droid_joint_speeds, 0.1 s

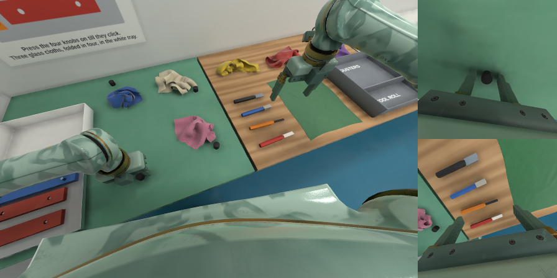R joints 80 66 -64 112 128 -124 87, 457 -340 942, 0 0 -100, 0 -100 0, 110. L joints 61 55 -78 141 98 -114 130, 306 198 818, 0 -1 -100, 17 -98 1, 46. Torso joints 267. Base. Head -10 62. Camera 159 -11 1282, 46 -8 -88, -17 -99 0

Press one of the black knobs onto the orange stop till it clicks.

[0.00, 0.00, 0.00, 0.00, 0.00, 0.00, 0.00, 0.00, 0.00, 0.00, 0.00, 0.00, 0.00, 0.00, 0.00, 0.58, 0.000, 0.000, 0.000, 0.00, 0.00, 0.00]
